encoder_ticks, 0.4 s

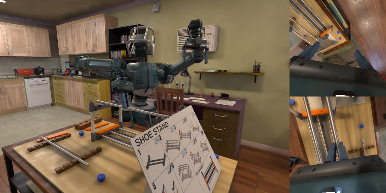R joints 119 54 -115 95 -88 67 6, 566 -303 234, 42 3 -91, 50 -84 21, 11. L joints 118 19 -77 61 -81 102 -154, 557 99 445, 29 -18 -94, 35 93 -7, 110. Torso joints 384. Base. Camera 1301 -518 436, -90 38 -20, 39 92 0
3404,2666,738,3124,1046,2812,2117,11,3385,2268,1171,2737,1122,3208,297,110,384,0,0,2048

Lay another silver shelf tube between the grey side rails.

3380,2674,731,3135,1025,2784,2129,0,3385,2268,1171,2737,1122,3208,297,110,384,0,0,2048
